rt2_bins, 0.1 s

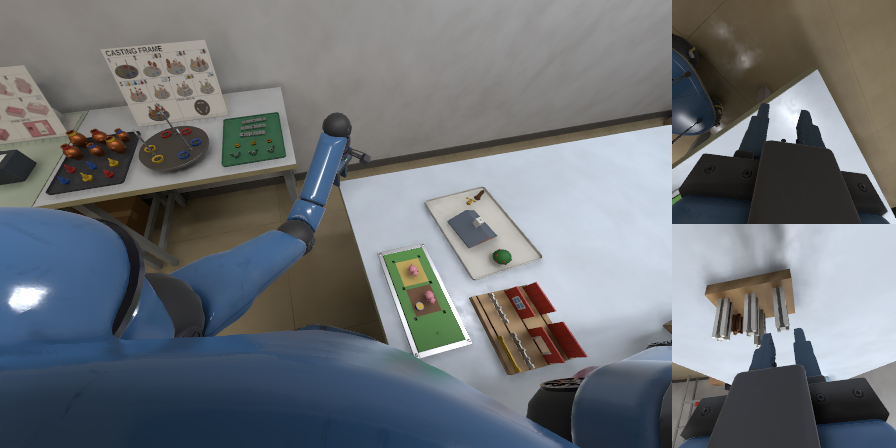R 390 -908 112, 30 -42 -85, 81 58 0, 26. L 653 130 106, 12 -2 -99, 94 -33 12, 36. Base. Camera 97 15 706, 51 12 -85, 23 -97 0

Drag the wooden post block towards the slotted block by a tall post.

0 128 127 120 128 128 126 185 128 128 128 128 128 128 156 128 128 128
